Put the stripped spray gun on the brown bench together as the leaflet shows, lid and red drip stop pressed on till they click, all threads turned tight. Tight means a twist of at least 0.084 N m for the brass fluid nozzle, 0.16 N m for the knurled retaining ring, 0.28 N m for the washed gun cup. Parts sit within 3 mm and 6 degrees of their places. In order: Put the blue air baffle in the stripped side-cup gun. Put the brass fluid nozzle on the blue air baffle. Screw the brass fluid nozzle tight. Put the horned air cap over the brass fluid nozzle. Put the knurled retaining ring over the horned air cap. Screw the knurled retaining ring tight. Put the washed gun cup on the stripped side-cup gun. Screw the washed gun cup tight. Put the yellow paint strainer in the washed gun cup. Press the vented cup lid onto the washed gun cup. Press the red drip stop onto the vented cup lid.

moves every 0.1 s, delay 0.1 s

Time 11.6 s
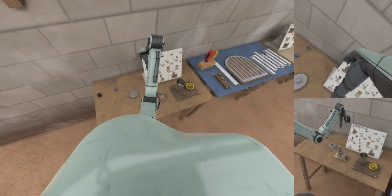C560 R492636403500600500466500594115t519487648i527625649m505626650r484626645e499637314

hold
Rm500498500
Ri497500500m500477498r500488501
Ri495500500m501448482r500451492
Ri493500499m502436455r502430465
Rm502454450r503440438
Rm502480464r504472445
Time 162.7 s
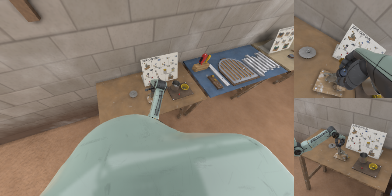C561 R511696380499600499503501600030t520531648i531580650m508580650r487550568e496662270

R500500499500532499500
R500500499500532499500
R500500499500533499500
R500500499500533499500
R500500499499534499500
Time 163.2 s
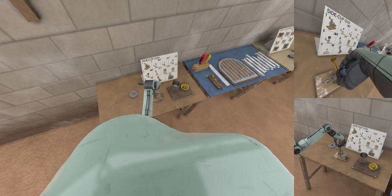C561 R511696380500600501561500579030t520531648i531580650m508580650r487551567e491662271

R500500499499536500500
R500500499499537500500
R500500499499538499500
R500500499499540499500
R500500499499534500500t499516496
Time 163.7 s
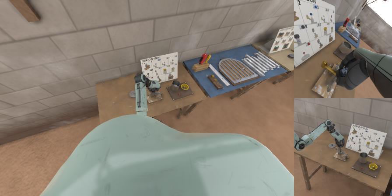C560 R511696380500600500598500518030t521531648i531580650m508580650r487551567e486657286

R500499499499517500500
hold
hold
R500499499500500500500
hold
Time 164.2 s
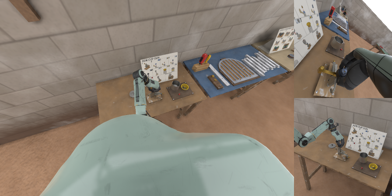C561 R511696380500600500600500502030t521531648i531580650m508580650r487551567e486654291

hold
hold
R500499499500498500500t499514497i499493498m500492497
R500500499500497500500t499506499i500497499m500496499
R500500499500496500500t500499500i500501500m500501500
R500500499500493500500
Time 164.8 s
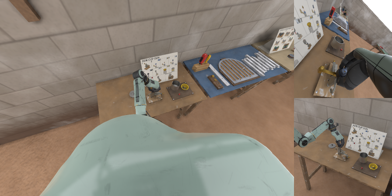C561 R511696380500600500600500505031t521530649i531580650m508580650r487551567e486655290

R500500499500479501500m500501500
R500500499500466501500t500499500i500501500m500501500
R500499500500461500500t500498500i500502500m500502500
R500499500501463500500t499496500i500503500m500504500
R499499500501464500500t500497500i499503500
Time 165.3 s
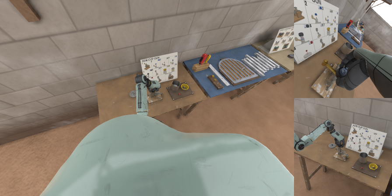C560 R511696380500600498585501553036t521528649i531584650m508583650r487551567e489661277

R500500500501465500500t500499500m500502500
R501500500501467501500t500501500i500501500m500501500r500499503
R501499500501468501500t499501500r500499506
R501499501501468501500t499500500r500499507
R500499501501468501500r500499507
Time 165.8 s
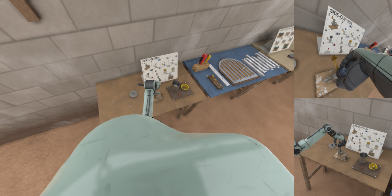C560 R511696380500600499535501594041t520526649i531586650m508586650r487550571e493663269

R500499501501469500500r500499506
R501499501501469500500r500499505
R501499500500467501500
R500500500500467501500
R500499501500467501500
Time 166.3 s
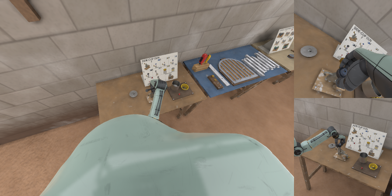C560 R511696380501600499474501597041t520526649i531586650m508586650r487549580e499661274

R501499501500464501500
R501499501500461501500
R500500501499460501500
R500500501499459500500
R501499500500458500500
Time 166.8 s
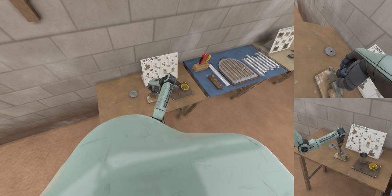C560 R511696380501600500416501555041t520526649i531586650m508586650r487549580e508652291

R500498500500470501500
R499498501499487501500
hold
hold
R500500499i500499500m500498500
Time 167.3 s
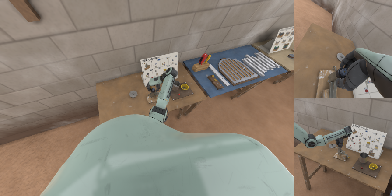C560 R511696380500600500402500522041t520526649i531586650m508586650r487549580e511647299

Rt499504500i500495500m500495500
Rt499505500i500494500m500494500
Ri500494500m500494500
R500500500t500499500i500494500m500499499
Rt500502500i500498500m500498499
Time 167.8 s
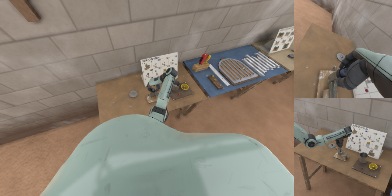C560 R511696380500600500402500522033t519529649i531581650m508581651r487549580e511647299

Rt501510498i499496499m500495498r500500498
Rt501517496i499494497m500492497r500500496
R501500500500501500500t501513497i499494498m500493498
R500500500500514500500t501513497i499493498m500492498r500500496
R500500500500532499500r500500497
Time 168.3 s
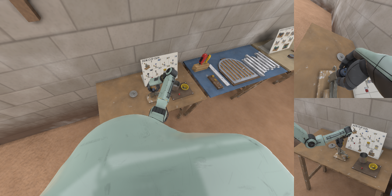C561 R511696380500600499403500526031t520530648i531580650m508581650r487549576e510648297

R500500500500541499500t501514497i499492498m499491497r500500497
R500500499501542500500t501516496r500501497
R500500500501540500500t501518496i499491498m499490497r500501497
R501500500500538500500r500501497
R501500499500536499500r500501497
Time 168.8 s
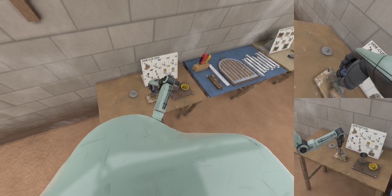C560 R511696380500600499447501585031t519530648i531579650m508581650r487550571e502659278

R500500499501534499500
R501500499501533499500
R501500499500533499500r500501499
R501500499500532499500
R501500499500532499500
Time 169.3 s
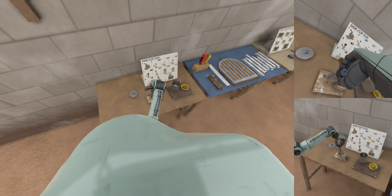C560 R511696380500600500509500600030t519531649i531580650m508581650r487551568e494663269

R500500499500532500500
R500500499500533500500
R501500499499533499500
R500500499499533499500
R500500499499535499500
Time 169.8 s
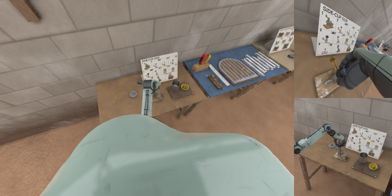C561 R511696380500600500566500575030t520531649i531580650m508581650r487552568e490662273

R500500499499537500500
R500500499499538500500
R500500499499540500500
R500500499499534500500
R500500499499517499500
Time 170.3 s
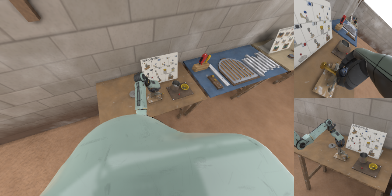C561 R511696380500600500599500511030t520531649i532580650m508581650r487552568e486655290

hold
hold
R500499499500500500500
hold
hold
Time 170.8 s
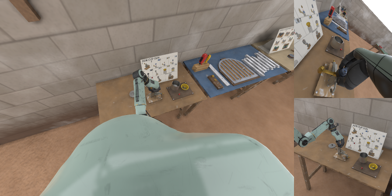C561 R511696380501600500600499502030t520531649i532580650m508581650r487552568e485654291

hold
R500500499500498501500t500515496
R500500499500497501500t500507499i499496499m500496499
R500500499500496500500t500499500i500501500m500501500
R500500499500492500500
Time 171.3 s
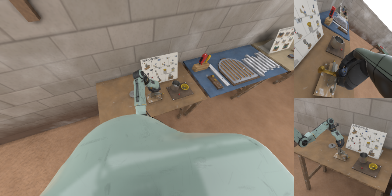C561 R511696380500600499600500505032t521530649i532580650m508581650r487552568e486655290

R500500499500479500500i500501500m500501500
R500500499500466501500t499500500m500501500
R500499500501461501500t499499500i500501500m500502500
R500499500501462500500t500496500i500505500m500505500r500499502
R500500500501464500500t500497500i499506500r500498506
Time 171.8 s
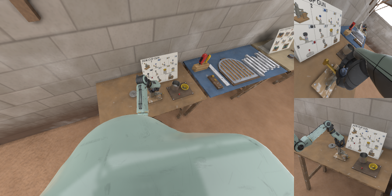C560 R511696380500600499581501559037t520528649i532584650m508584651r487551568e489661277

R500500501501465501500i499504500r500499506
R500499501501466501500t499500500i499500500r500499507
R500498500502467500500m500499500r500499506
R500499500502468500500
R501498501501468501500r500499503
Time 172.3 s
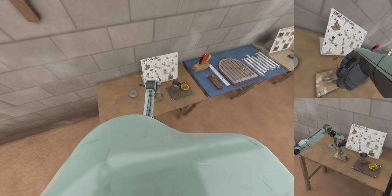C560 R511697380501600499530501595042t519526649i531587650m508586651r487549578e493663269

R501499501500468501500
R500499501501468501500
R500499501501468501500
R501499501501467500500
R501498501501466500500
